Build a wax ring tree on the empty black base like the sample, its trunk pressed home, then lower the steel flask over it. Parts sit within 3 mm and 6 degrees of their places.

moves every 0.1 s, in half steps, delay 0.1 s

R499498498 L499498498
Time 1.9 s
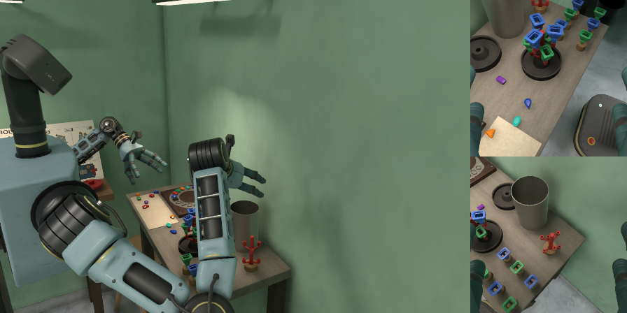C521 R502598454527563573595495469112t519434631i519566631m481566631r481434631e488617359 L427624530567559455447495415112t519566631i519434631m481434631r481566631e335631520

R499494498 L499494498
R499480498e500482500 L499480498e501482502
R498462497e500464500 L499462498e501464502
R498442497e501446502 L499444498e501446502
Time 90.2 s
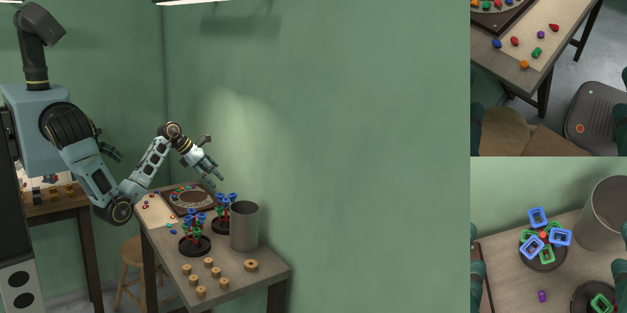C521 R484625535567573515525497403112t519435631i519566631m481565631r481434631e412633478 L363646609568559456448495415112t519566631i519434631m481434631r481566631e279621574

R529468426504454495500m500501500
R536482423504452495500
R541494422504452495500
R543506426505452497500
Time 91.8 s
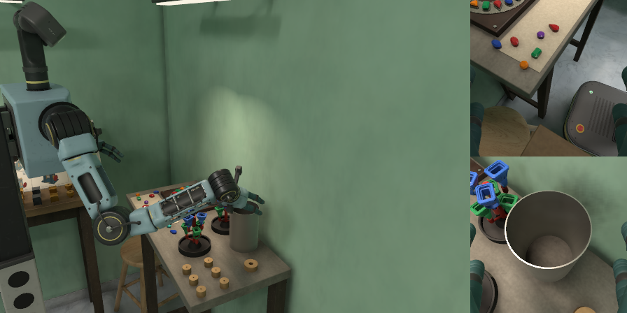C521 R508639502523564573595500470112t519434631i519566631m481566631r481434631e423626449 L363646609567559456448495414112t519566631i519434631m481434631r481566631e279620574

hold
hold
hold
hold
hold
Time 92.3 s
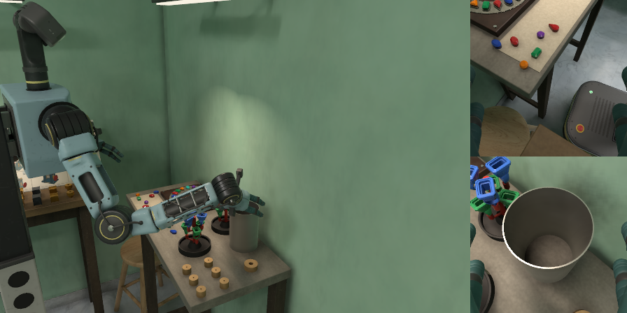C521 R508640503522564573596500471112t519434631i519566631m481566631r481434631e423626449 L363646609567559456448495414112t519566631i519434631m481434631r481566631e279620574

R498498501
R497498502
hold
hold
hold
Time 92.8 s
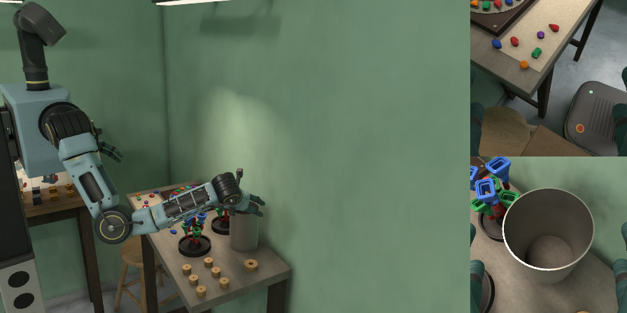C521 R508640503522564573596500471112t519434631i519566631m481566631r481434631e423626449 L363646609567559456448495414112t519566631i519434631m481434631r481566631e279620574

hold
R501510509
R507522520
R510538532
R512548538
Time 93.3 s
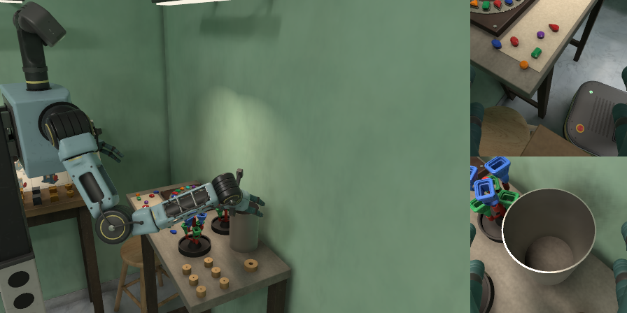C521 R508642505522564573596500471112t519434631i519566631m481566631r481434631e424626451 L363646609567559456448495414112t519566631i519434631m481434631r481566631e279620574

R510550539
R508546536500500500500
R505534528
R503524518
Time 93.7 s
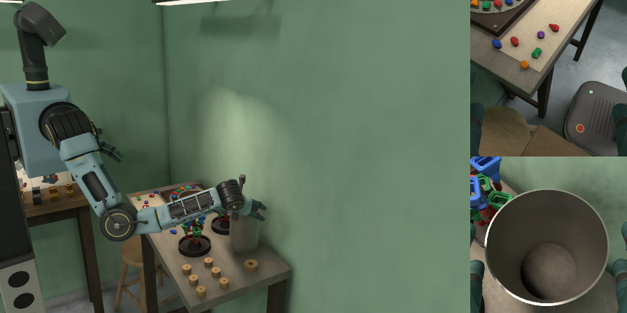C521 R510650511522564574596500472112t519434631i519566631m481566631r481434631e425627455 L363646609567559456448495414112t519566631i519434631m481434631r481566631e279620574

R501512509
hold
hold
Rt500506500i500494500m500494500r500506500
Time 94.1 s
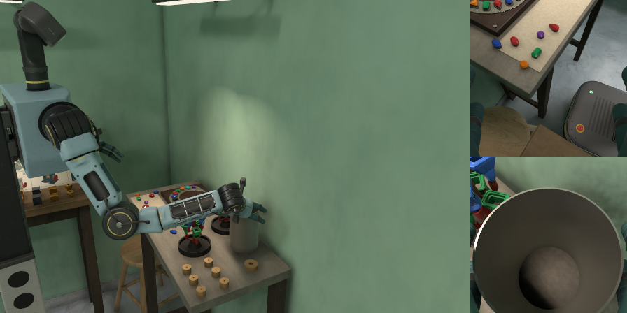C521 R511653513522564573596500471112t519434631i519566631m481566631r481434631e425627456 L363646609567559456448495414112t519566631i519434631m481434631r481566631e279620574

Rt500512500i500488500m500488500r500512500
Rt500512500m500488500
Rt500500501i500497500m500497500r500503500
Rt500508503i500485504m500487504r500513504
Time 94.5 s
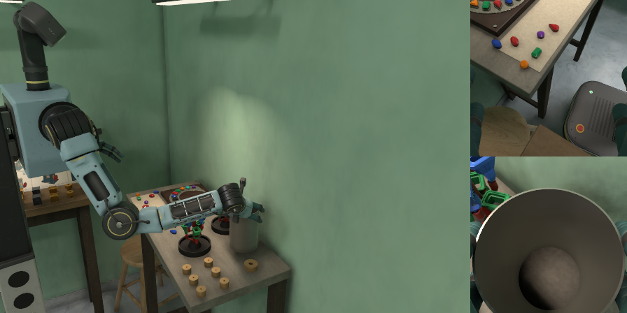C521 R511653513522564573596500471100t519442631i519559631m481557631r481443631e425627456 L363646609567559456448495414112t519566631i519434631m481434631r481566631e279620574

Rt500521504i500467504m500469504r500530504
Rt500531502i500454500m500456500r500544500
hold
Rr500543498
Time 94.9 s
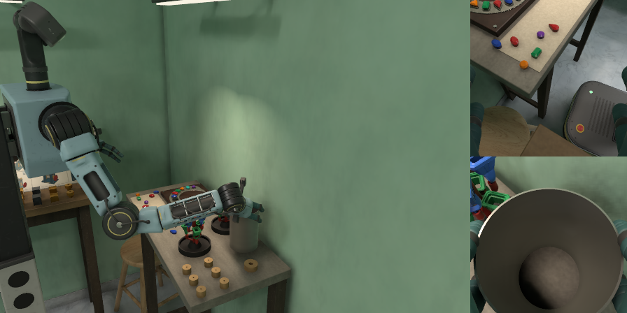C521 R511652513522564573596500471095t519445632i519556632m481555633r481446633e425627456 L363646609567559456448495414112t519566631i519434631m481434631r481566631e279620574

Ri500455499m500457498
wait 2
R498480497
R498456497
R499422498
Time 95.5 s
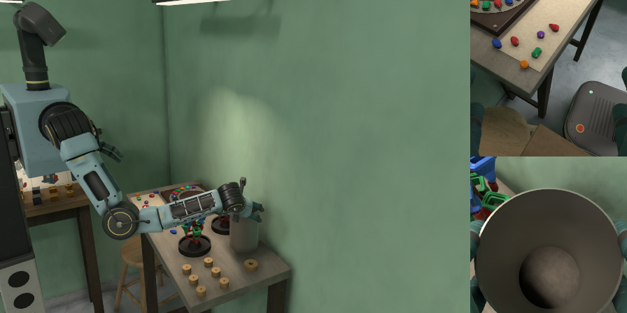C521 R511652513522565573596500471095t519445632i519556632m481555633r481446633e425627456 L363646609567559456448495414112t519566631i519434631m481434631r481566631e279620574

R498396501
R496378505
R494372509
R492374516
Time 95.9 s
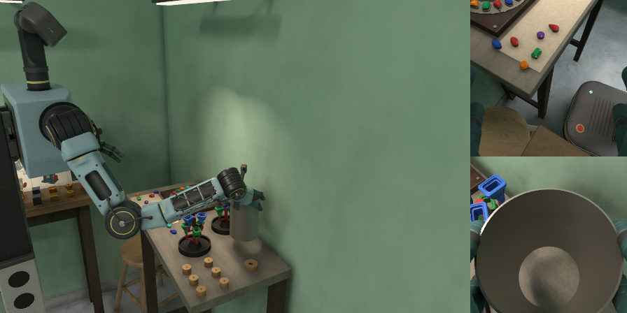C521 R511636514522564573596500471095t519445632i519556632m481555633r481446633e429624455 L363646609567559456448495415112t519566631i519434631m481434631r481566631e279620574

R487380526
R476392542500498500500
R463406558
R449436577
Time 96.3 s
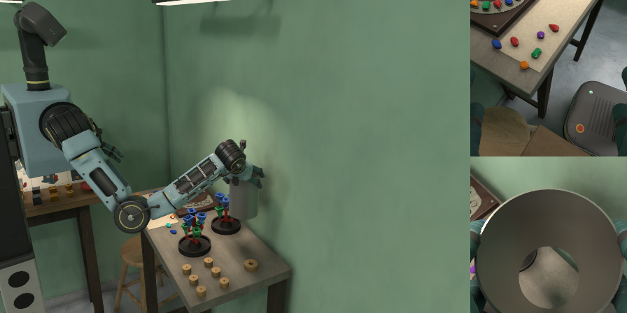C521 R509618518522565573596500471095t519445632i519556632m481555633r481446633e435620457 L363646609567559456448495414112t519566631i519434631m481434631r481566631e279620574

R440466589
R438494593
R441510586
R452518568
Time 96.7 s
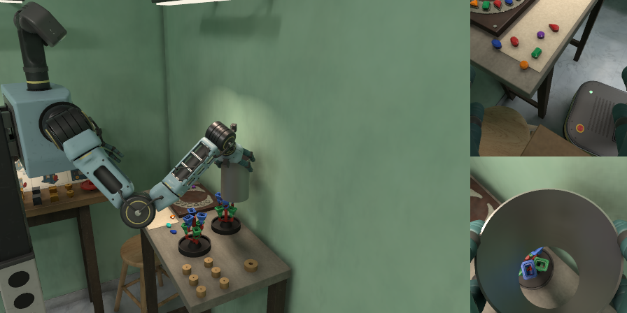C521 R500613533522565573596500472095t519445632i519556632m481555633r481446633e434622462 L363646609567559456448495414112t519566631i519434631m481434631r481566631e279620574

R466520549
R481514525m501458498r501542498
hold
R496500501
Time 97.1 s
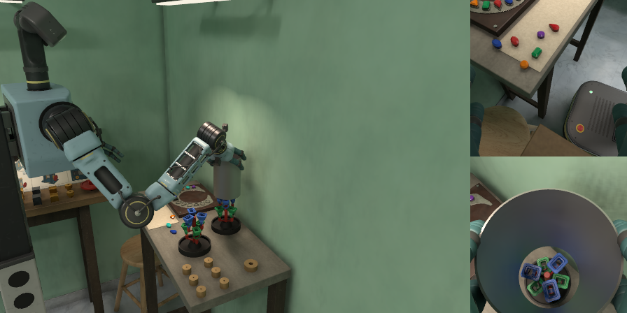C521 R495616541521565573596500472095t519445632i519556632m481555633r481446633e432624465 L363646609567559456448495414112t519566631i519434631m481434631r481566631e279620574

hold
Ri501454498m501458498r501541498
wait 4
R495494496
hold
Ri501454498m501458498r501541498
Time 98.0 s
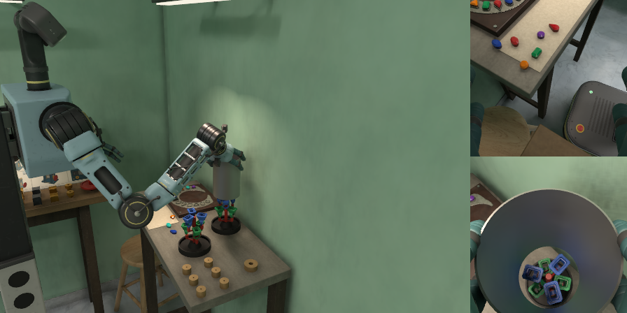C521 R495616541521565573596500472095t519445632i519556632m481555633r481446633e431624464 L363646609567559456448495414112t519566631i519434631m481434631r481566631e279620573

R498496497i501454498m501458498r501541498
Ri501454498m501458498r501541498
Rt499528501i501454498m501458498r501541498
R499498498i501454498m501458498r501541498
R498504501500502500500i501454498m501458498r501541498
R498510501i501454498m501458498r501541498
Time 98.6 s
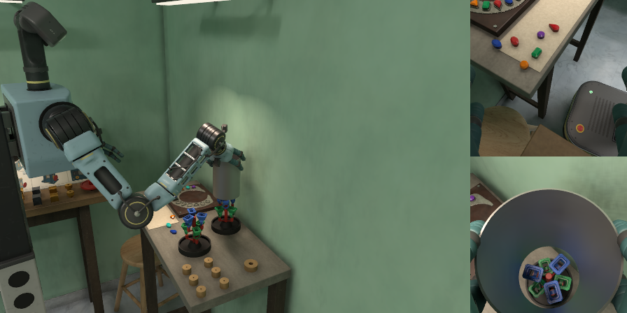C521 R495617541521565573596500472095t519445632i519556632m481555633r481446633e431624464 L363646609567559456448495414112t519566631i519434631m481434631r481566631e279620573

R497516500i501454498m501458498r501541498
R496524498i501454498m501458498r502541498
R496532498499500498500i501454498m502458498r502541498
R496542498i502454498m502458498r502541498
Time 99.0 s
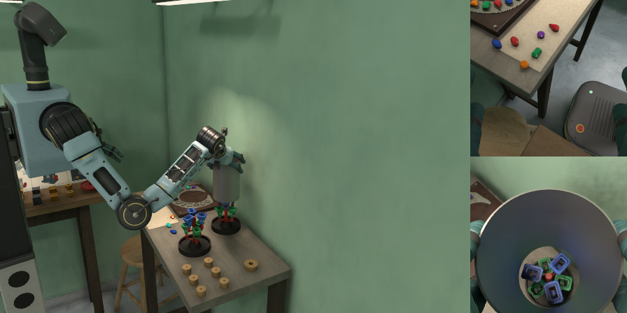C521 R495621541522565573596500471095t519445632i519556632m481555633r481446633e429626464 L363646609567559456448495414112t519566631i519434631m481434631r481566631e279620573

R496550498i502454498m502458498r502541498
R498554497i502454498m502458498r502541498
R498554497i502453498m502458498r502540498
R498554497i502453498m502458498r502540498
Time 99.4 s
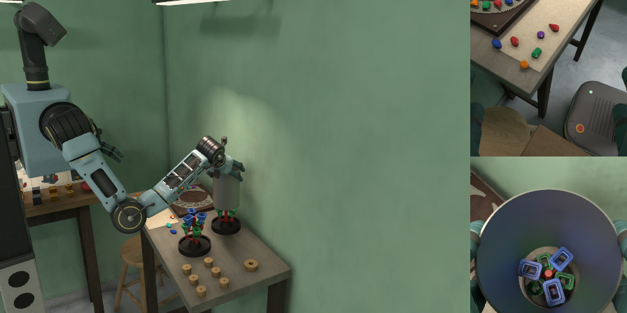C521 R495629541522565573596499471095t519445632i519556632m481555633r481446633e426628463 L363646609567559456448495414112t519566631i519434631m481434631r481566631e279620574

R496558498i502453498m502458498r502540498
R496560498i502453498m502458498r502540498
R496558498i502453498m502458498r502540498
R498552497i502453498m502458498r502540498
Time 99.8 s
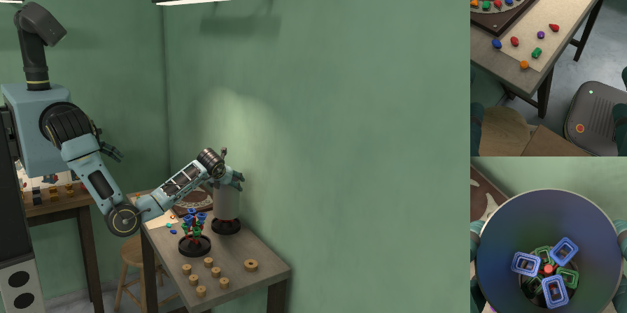C521 R495640542522565573596499471095t519445632i519556632m481555633r481446633e422629462 L363646609567559456448495414112t519566631i519434631m481434631r481566631e279620574

R498544497i502453498m502458498r502540498
R498536497i502453498m502458498r502540498
R498526497i502453498m502458498r502540498
R498520497i502453498m502458498r502540498
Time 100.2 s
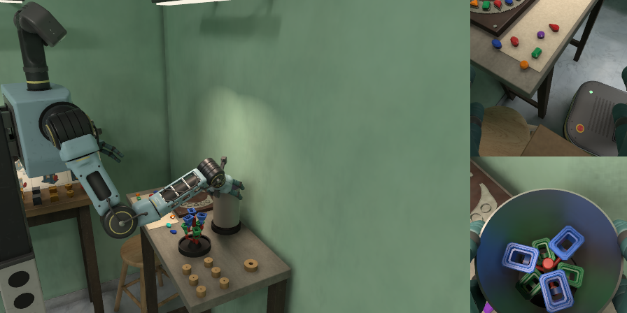C521 R495647541522565573596500471095t519445632i519556632m481555633r481446633e420630462 L363646609567559456448495414112t519566631i519434631m481434631r481566631e279620574

R496516498t499528501i502453498m502458498r502540498
R496514498i502453498m502458498r502540498
R496510498i502453498m502458498r502540498
R499506498i502453498m502458498r502540498
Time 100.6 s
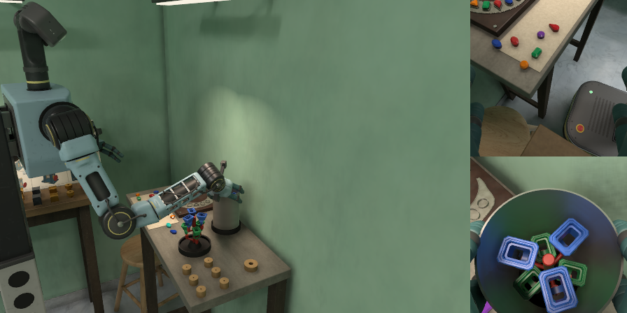C521 R495650541522565573596499471095t519445632i519556632m481555633r481446633e419631461 L363646609567559456448495414112t519566631i519434631m481434631r481566631e279620574

R499502498i502453498m502458498r502540498
Ri502453498m502458498r502540499
Ri502453498m502458498r502540499
Ri502453498m502458498r502540499
Ri502453498m502458498r502539498
Ri502453498m502458498r502539499
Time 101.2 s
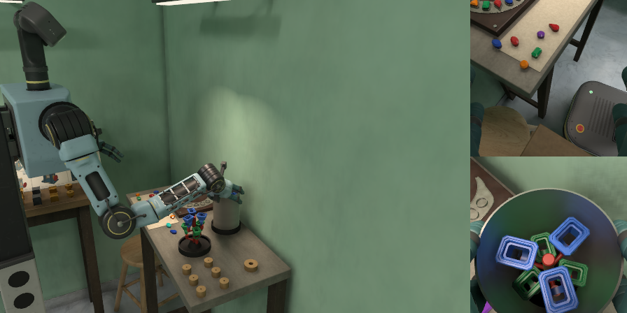C521 R495650542522565573596499471095t519445632i519556632m481555633r481446633e419631462 L363646609567559456448495414112t519566631i519434631m481434631r481566631e279620574

Ri502452498m502458498r502539499
R498496497i502452498m502459498r502539499
Ri502452498m502459498r502539499
Ri502452498m502459498r502539499
Ri502452498m502459498r502539499
Ri502452498m502459498r502539499
Ri502452498m502459498r502539499
Ri502452498m502459498r502539499
Ri502452498m502459498r502539499
Rt499527501i502454499m502461499r502537499
R499498498t499513502i501478503m501481502r501518502
Rt500499500i500501500m500501500r500499500
Rt500498500i500502500m500502500r500498500
Rt500496500i500503500m500504500r500496500
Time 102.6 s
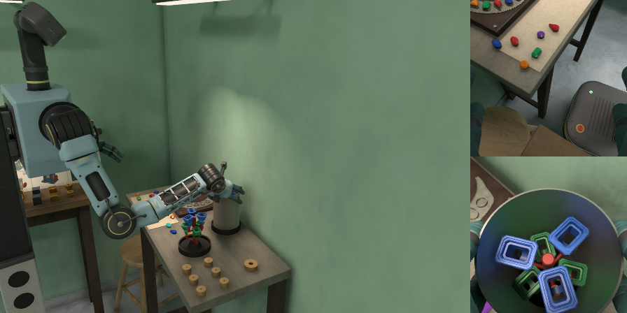C521 R495650542522565573596499471099t519443632i519559632m481557633r481444633e419631462 L363646609567559456448495414112t519566631i519434631m481434631r481566631e279620574

Rt500493500i500505500m500505500r500495500
Rt500492500i500506500m500507499r500493499
Ri500505499
Rr500496498
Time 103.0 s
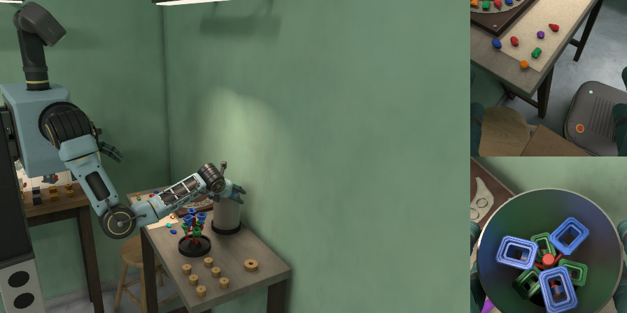C521 R495650541522565573596499471112t519435632i519565632m481563632r481438633e419631462 L363646609567559456448495414112t519566631i519434631m481434631r481566631e279620574

R498498497m500502499r500497499
R495496493m500502499r500498499
R495490486
R493480480
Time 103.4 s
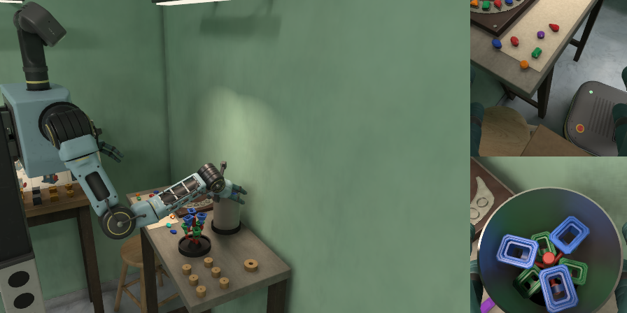C521 R494650541522565573596499471112t519433632i519567631m481566631r481435631e419631461 L363646609567559456448495414112t519566631i519434631m481434631r481566631e279620574

R490466468
R485452452
R479440432
R473432414
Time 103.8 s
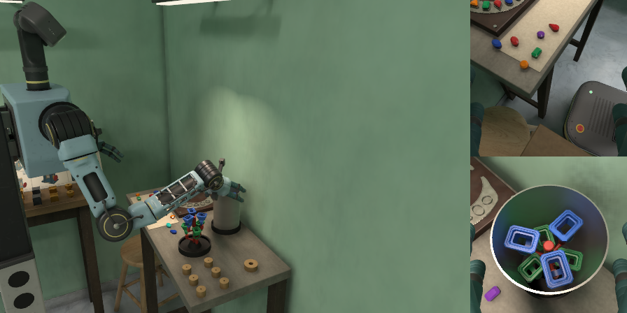C521 R493643534523565573596499471112t519433632i519567631m481566631r481434631e418631456 L363646609567559456448495415112t519566631i519434631m481434631r481566631e279620574

R471438410
R472452419
R479468439
R486482456
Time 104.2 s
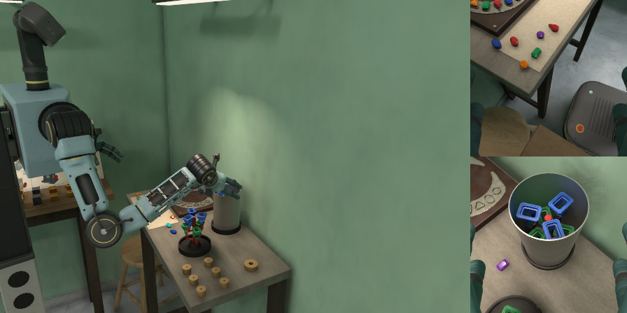C521 R488634521523565573596499471112t519433632i519567631m481566631r481434631e414630448 L363646609567559456448495415112t519566631i519434631m481434631r481566631e279620574

R492490471
hold
hold
hold
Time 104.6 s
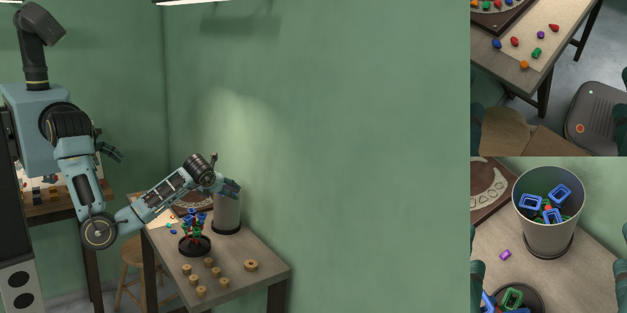C521 R488633518522565573596499471112t519433632i519567631m481566631r481434631e413629446 L363646609567559456448495414112t519566631i519434631m481434631r481566631e279620574

hold
hold
hold
hold
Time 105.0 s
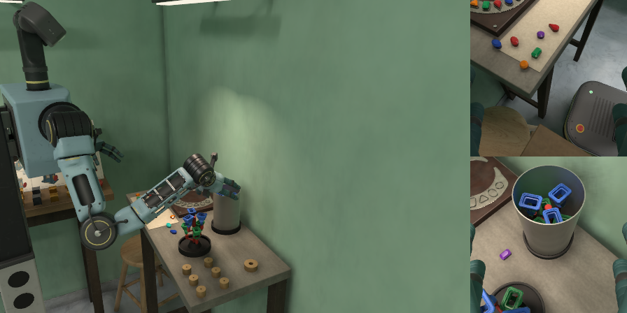C521 R488633518522565573596499471112t519433632i519567631m481566631r481434631e413629446 L363646609567559456448495414112t519566631i519434631m481434631r481566631e279620574

hold
hold
hold
hold
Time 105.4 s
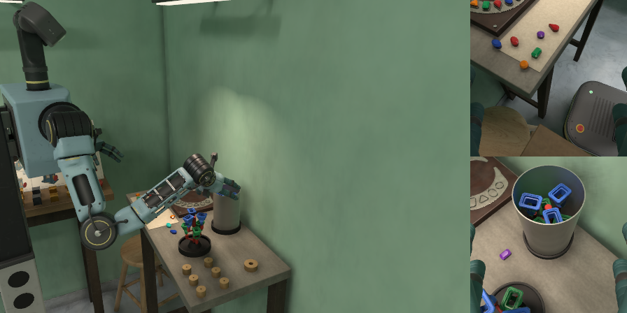C521 R488633518522565573596499471112t519433632i519567631m481566631r481434631e413629446 L363646609567559456448495414112t519566631i519434631m481434631r481566631e279620574

done
